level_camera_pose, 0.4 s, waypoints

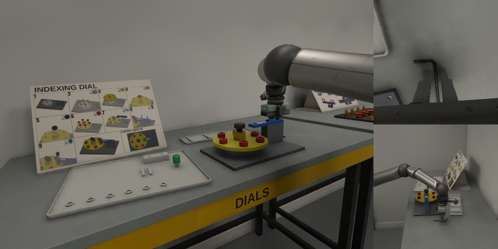R 366 247 873, 0 100 0, 95 0 30, 16. Camera 260, -1 22 98, 100 6 0
R591562468500600500595500530016

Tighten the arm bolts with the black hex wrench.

R591562468500600500595500530000
